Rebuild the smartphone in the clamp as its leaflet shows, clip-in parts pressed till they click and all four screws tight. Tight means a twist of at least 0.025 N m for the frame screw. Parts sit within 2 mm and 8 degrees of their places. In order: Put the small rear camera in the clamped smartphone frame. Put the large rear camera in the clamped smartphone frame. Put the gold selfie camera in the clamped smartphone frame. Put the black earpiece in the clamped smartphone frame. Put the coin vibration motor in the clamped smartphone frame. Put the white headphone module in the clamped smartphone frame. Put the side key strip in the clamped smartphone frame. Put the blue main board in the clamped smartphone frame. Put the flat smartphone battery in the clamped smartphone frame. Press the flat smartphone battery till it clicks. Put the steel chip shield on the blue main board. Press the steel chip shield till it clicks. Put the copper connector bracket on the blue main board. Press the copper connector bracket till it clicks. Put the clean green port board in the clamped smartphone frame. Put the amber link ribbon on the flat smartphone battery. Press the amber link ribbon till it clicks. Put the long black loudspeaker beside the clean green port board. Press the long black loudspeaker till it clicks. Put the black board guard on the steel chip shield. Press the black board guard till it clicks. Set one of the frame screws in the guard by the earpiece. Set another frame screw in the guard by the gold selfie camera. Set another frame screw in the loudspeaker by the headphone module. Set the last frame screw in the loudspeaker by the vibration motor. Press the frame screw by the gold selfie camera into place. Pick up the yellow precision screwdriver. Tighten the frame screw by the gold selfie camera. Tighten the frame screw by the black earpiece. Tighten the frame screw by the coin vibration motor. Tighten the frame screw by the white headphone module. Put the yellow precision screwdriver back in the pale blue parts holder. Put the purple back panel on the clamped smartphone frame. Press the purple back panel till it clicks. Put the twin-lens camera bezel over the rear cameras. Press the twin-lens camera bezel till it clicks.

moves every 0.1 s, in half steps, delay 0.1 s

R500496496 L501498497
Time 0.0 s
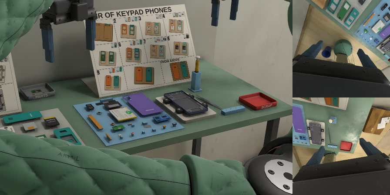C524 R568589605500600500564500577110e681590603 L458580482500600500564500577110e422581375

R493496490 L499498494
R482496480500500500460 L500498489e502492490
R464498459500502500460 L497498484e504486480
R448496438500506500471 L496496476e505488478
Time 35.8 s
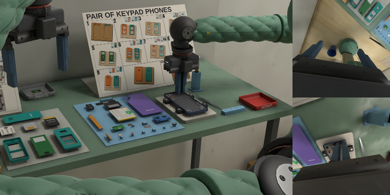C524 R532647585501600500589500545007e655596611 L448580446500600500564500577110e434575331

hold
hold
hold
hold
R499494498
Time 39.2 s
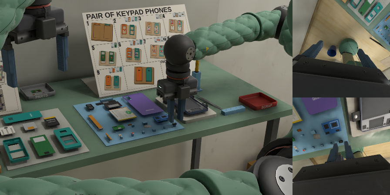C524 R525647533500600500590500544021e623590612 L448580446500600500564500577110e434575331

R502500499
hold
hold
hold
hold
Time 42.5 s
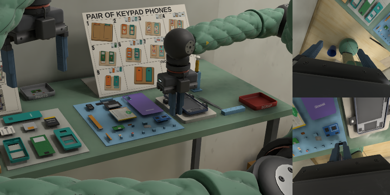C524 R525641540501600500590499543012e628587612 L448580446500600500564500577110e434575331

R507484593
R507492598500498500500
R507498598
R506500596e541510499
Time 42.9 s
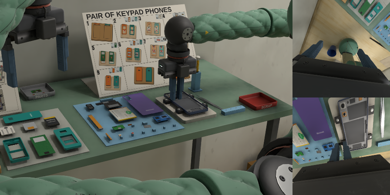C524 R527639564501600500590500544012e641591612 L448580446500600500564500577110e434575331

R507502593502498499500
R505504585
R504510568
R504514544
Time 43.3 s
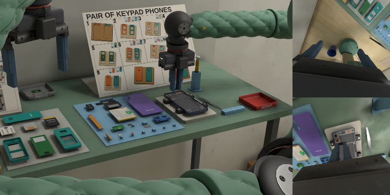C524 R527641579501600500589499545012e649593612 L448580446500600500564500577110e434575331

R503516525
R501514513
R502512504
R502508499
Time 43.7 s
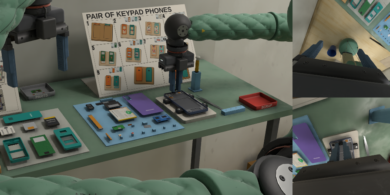C524 R528645583501600500589499545012e650595612 L448580446500600500564500577110e434575331

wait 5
R501498497
hold
hold
hold
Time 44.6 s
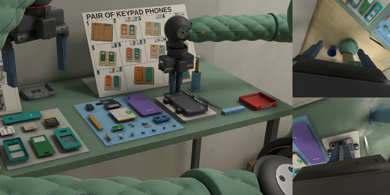C524 R528645583501600500589499545012e650595612 L448580446500600500564500577110e434575331

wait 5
R502500499
R502504499498498501500
R501506497
R502504499500500500504
hold
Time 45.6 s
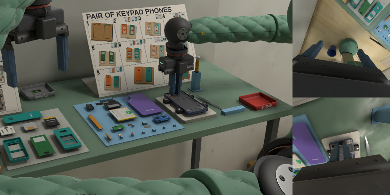C524 R528647583501600500589499546016e650596612 L448580446500600500564500577110e434575331

hold
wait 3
R502494499
R504492498501500502484
R504492498
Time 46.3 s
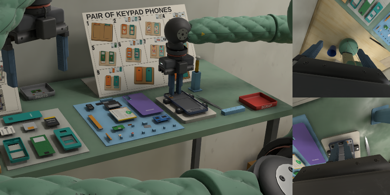C524 R528646583501600500589499546016e651596612 L448580446500600500564500577110e434575331

hold
hold
hold
R502502499
R502506499
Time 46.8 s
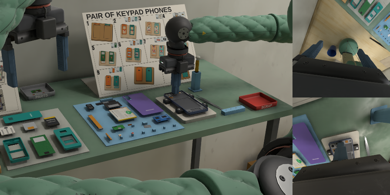C524 R528646583500600500589500546000e651596612 L448580446500600500564500577110e434575331

R502504499
hold
hold
R502488499
R500476496500500500517e489488500
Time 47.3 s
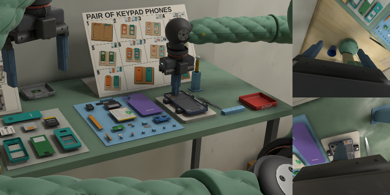C524 R528646583500600500589500546000e651596612 L448580446500600500564500577110e434575331

R488466473e468480501
R474462446e444480503
R461472423e427482504
R455484409e411486503
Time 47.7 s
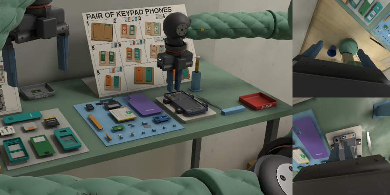C524 R524640575500600500589500546017e642591612 L449580446500600500564500577110e434575331

R452494403e406486501
R451496401e400488497
R451498401e396488492
R452498403e398486489
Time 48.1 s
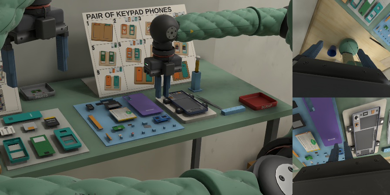C524 R511639552501600500589499546017e622588612 L448580446500600500564500577110e434575331

R451498401
R451498401
R453502405
R456506408e397494470
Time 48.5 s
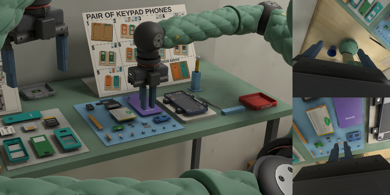C524 R501639533501600500589499546017e598585607 L448580446500600500564500577110e434575331

R465514428e421498476
R477522449
R490526472
R498522490
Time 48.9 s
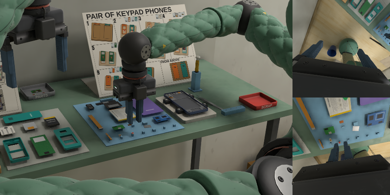C524 R493645518501600500589499546017e586585603 L448580446500600500564500577110e434575332

R502514499
R503510501
hold
hold
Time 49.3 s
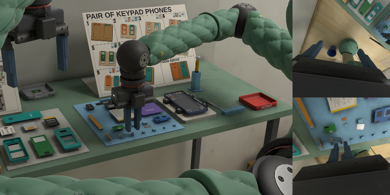C524 R493647518500600500589500546017e585587603 L448580446500600500564500577110e434575331

hold
hold
hold
hold
hold
R503498501
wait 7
R503504501
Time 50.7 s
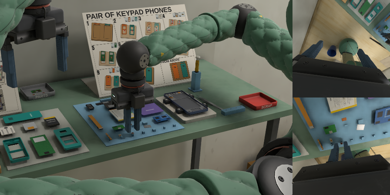C524 R493648518500600500589500546017e585587603 L448580446500600500564500577110e434575331

R503512503
R503512503
R503508501
hold
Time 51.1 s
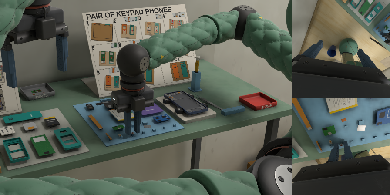C524 R493650518500600500589500546017e585589604 L448580446500600500564500577110e434575331

hold
R504496500500500500491
hold
hold
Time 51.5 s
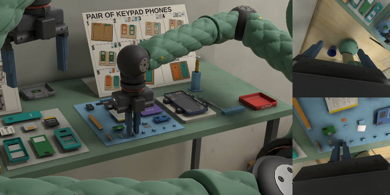C524 R494650518500600500589500546006e586588604 L448580446500600500564500577110e434575331

hold
hold
hold
R500502500500500500511
hold
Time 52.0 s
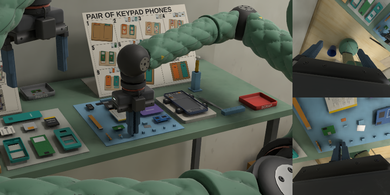C524 R494650518501600500589499546006e585588604 L448580446500600500564500577110e434575331

hold
hold
hold
hold
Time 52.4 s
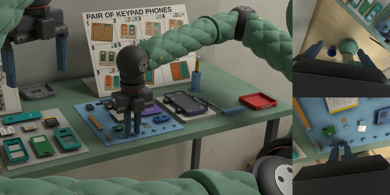C524 R493651518501600500589499546017e585589604 L448580446500600500564500577110e434575331

hold
hold
R503486501
R503476501
R502468499
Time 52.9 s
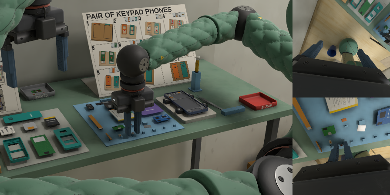C524 R493649518501600500589499546017e586588604 L448580446500600500564500577110e434575331

R504468498
R504486500
R503508501e496506500
R503516501e492506497
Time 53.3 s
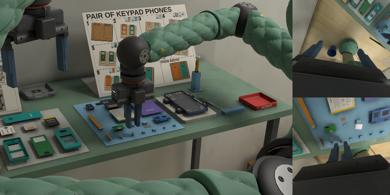C524 R494646518501600500589499546017e586586603 L448580446500600500564500577110e434575331

R502510499e493508499
hold
hold
hold
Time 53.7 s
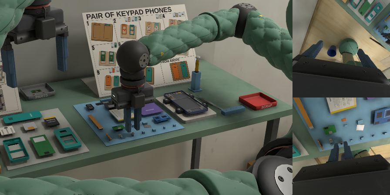C524 R493647518501600500589499546017e586586603 L448580446500600500564500577110e434575331

hold
R503498501
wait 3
R504504500
R504512500
R503512501
R503508501
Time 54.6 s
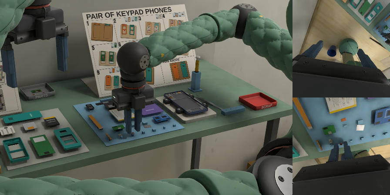C524 R494649518501600500589499546017e586588604 L448580446500600500564500577110e434575331

hold
hold
R502498499500502500491
hold
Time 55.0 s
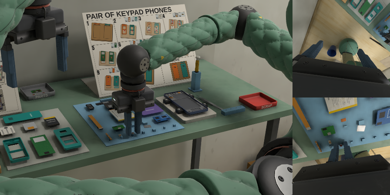C524 R494650518501600500589499545017e585588604 L448580446500600500564500577110e434575331

hold
R503496501
hold
hold
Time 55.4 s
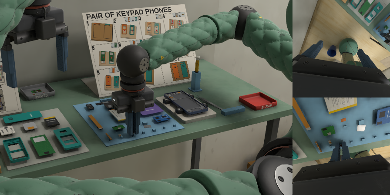C524 R494650518501600500589499545008e585588604 L448580446500600500564500577110e434575331

hold
R502488499
R504476500
R512458508
R525448517
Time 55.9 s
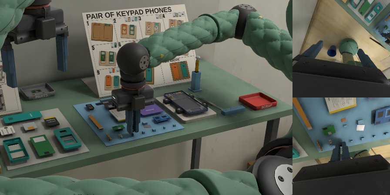C524 R494647518501600500589499545008e587586604 L448580446500600500564500577110e434575331

R550456534
R573474551e586498525
R583488559e600506527
R586494560e603514524
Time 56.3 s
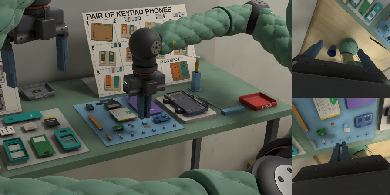C524 R506639527500600500589500545008e606584609 L448580446500600500564500577110e434575332

R583496557500498500500e603518520
R582498560e608520515
R579500559e605520510
R577506553e601520505
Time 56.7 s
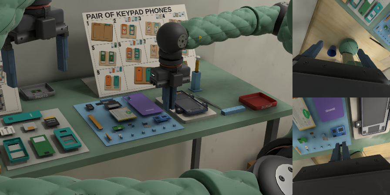C524 R524639540500600500589500546008e631588612 L448580446500600500564500577110e434575331

R561510543
R544512531
R528516518
R515516509
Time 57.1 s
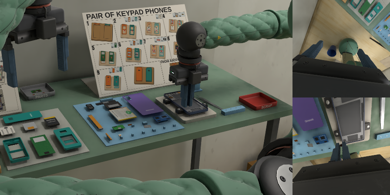C524 R536643549500600500589500546008e645592612 L449580446500600500564500577110e434575331

R506512504
R503506501
R502502499
hold
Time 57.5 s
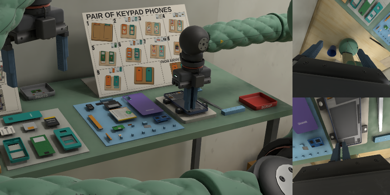C524 R537645550501600500589500546008e646593612 L448580446500600500564500577110e434575331

hold
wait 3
R501498497
hold
hold
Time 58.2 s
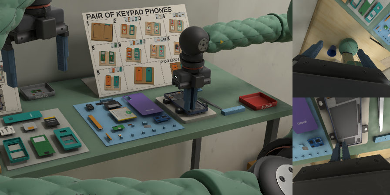C524 R537645549500600500589500546008e646593612 L448580446500600500564500577110e434575331

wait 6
R502500499
R502504499
R502504499
R502502499500500500504
hold
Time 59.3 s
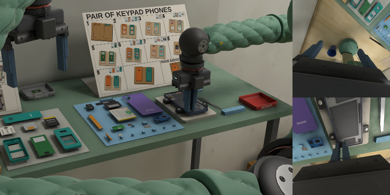C524 R537646549501600500589499546012e646593612 L448580446500600500564500577110e434575331

hold
hold
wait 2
R504496505
R508496507500500500488
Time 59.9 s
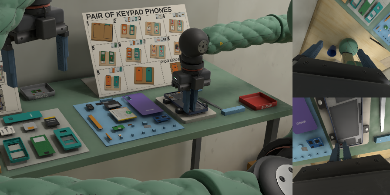C524 R537646549501600500589499546012e646593612 L448580446500600500564500577110e434575331

hold
hold
hold
hold
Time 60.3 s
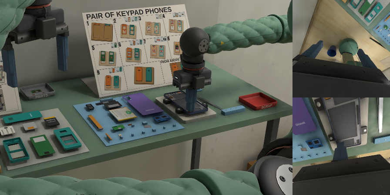C524 R538646550501600500589499546000e647594612 L448580446500600500564500577110e434575331

R502502499
R503506501
hold
R502500499
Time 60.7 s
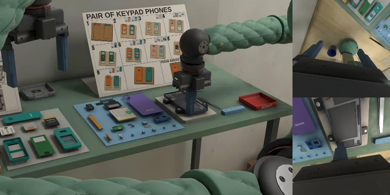C524 R538647550501600500589499546000e647594612 L448580446500600500564500577110e434575331

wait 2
R502490499
R499480498501500502516
R484468488
R463462475e442474502
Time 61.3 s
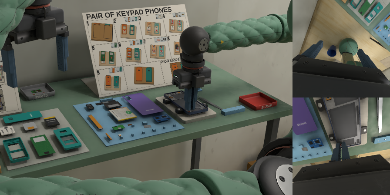C524 R536643549500600500589500546016e645592612 L449580446500600500564500577110e434575331

R439470462e408470500
R425484450e390480499
R416492445e379488495
R417496447e381490488
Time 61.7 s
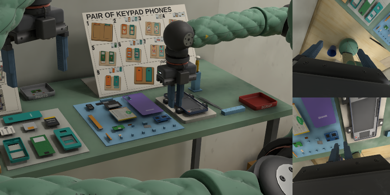C524 R517639538501600500589499546016e623587612 L448580446500600500564500577110e434575331

R420498448e390492486
R419498446498498501500e390492479
R416498445
R421500450
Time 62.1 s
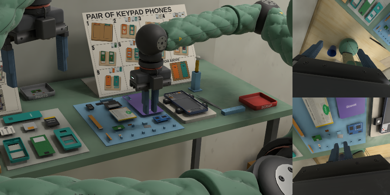C524 R499639527501600500589499546016e599584607 L448580446500600500564500577110e434575331

R423508451
R429516453
R450524467e435512477
R475528483
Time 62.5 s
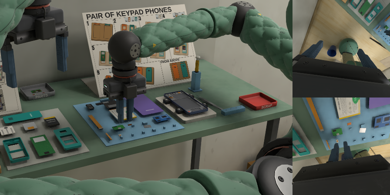C524 R486643519501600500589499546016e581585601 L448580446500600500564500577110e434575332

R490526493
R500520500501498502500
R503514501
R502508499
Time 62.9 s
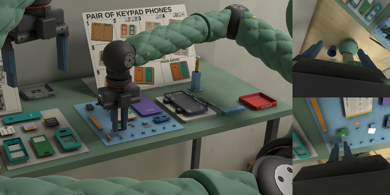C524 R484648518501600500588500547016e579587601 L448580446500600500564500577110e434575331

R502502499
hold
hold
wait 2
R504498500
